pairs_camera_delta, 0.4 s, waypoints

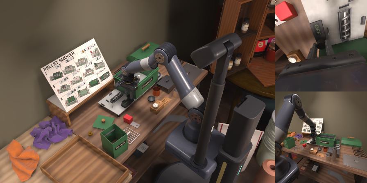R -55 30 1756, 2 75 66, -79 -40 47, 29. Base. Camera 1278, -1 -75 -66

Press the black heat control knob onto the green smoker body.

position x=-1 y=+5 z=+3 rotation rx=+0.1 ry=+0.2 rz=+0.1 grip=-29 | base forward=+0 left=+0 turn_left=+0.0
